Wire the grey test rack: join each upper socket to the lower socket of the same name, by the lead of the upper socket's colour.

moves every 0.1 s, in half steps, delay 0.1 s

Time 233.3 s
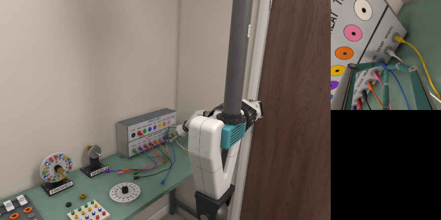C518 R507669611443563553546578457016t500478699i505507698m490506698e621589533

hold
R482488510
R482486511
hold
R481486513
R482490510
hold
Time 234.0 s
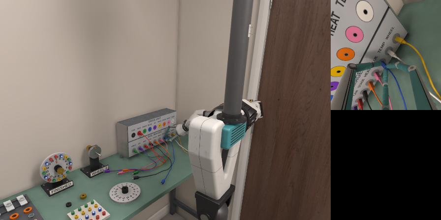C518 R507668611443563553546578457014t500478699i507504698m490504698e620589533

hold
R491494500
R500496491
R504498486
R507496485
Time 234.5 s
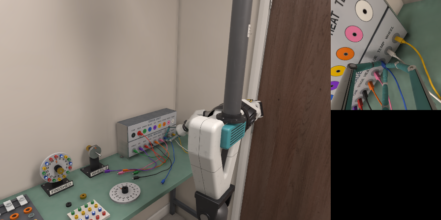C518 R507669611443563553546578457012t500478699i507501698m492501698e621588533

R504494486
Ri492504500m510504500
Ri489509499m514508500
Ri485512499m518510500
Ri481509495m522508496
